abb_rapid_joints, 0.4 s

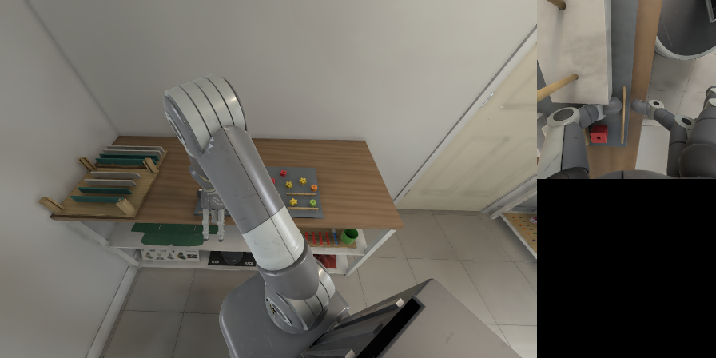R joints -11 32 -8 119 0 34 -156, 519 37 15, 0 0 -100, -82 58 0, 14, tips 0 -20 158, 30 125 156, 0 17 160, -30 125 157. Torso joints 702. Base. Head -33 49. Camera 5 114 788, 55 -36 -75, -55 -84 0
MoveAbsJ [-11.5,31.8,-8.0,119.5,-0.1,34.2,-156.4], vmax, fine, tool0;
g_MoveTo 14.0;
Set_thumb [0.0,-19.8,158.1];
Set_index [30.3,125.1,156.4];
Set_middle [0.0,17.5,159.7];
Set_ring [-30.3,124.8,156.9];
Set_torso [701.6];
Set_base [0.0,0.0,0.0];
Set_head [-33.1,48.9];

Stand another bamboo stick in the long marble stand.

MoveAbsJ [-11.3,32.4,-7.7,119.4,0.1,33.5,-156.2], vmax, fine, tool0;
g_MoveTo 12.8;
Set_thumb [0.0,-17.4,158.0];
Set_index [30.3,125.2,156.3];
Set_middle [0.0,15.6,159.7];
Set_ring [-30.3,124.6,156.5];
Set_head [-33.0,48.9];
